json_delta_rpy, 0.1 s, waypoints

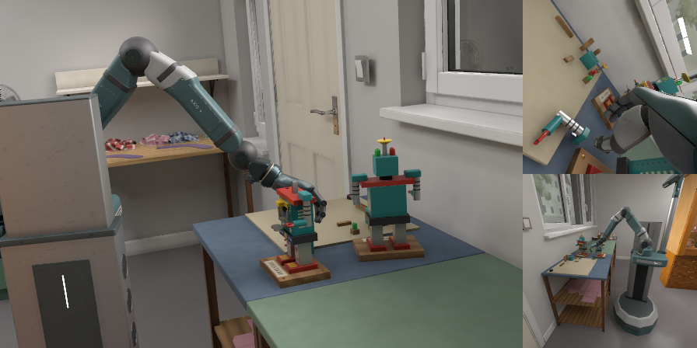R -47 -600 91, -24 -19 -95, 10 -98 17, 38, tips 15 20 125, 23 73 126, 7 74 126. Base. Camera -1517 -395 557, 97 -6 -22, -8 -99 -8

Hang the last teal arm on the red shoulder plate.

{"arm": {"position": {"x": 0.0, "y": 0.0, "z": -20.0}, "rotation": {"roll": 0.0, "pitch": 0.1, "yaw": -0.1}, "thumb": {"thumb_x": 0.0, "thumb_y": -0.2, "thumb_z": 0.0}, "middle": {"middle_x": 0.0, "middle_y": -0.1, "middle_z": 0.0}}}
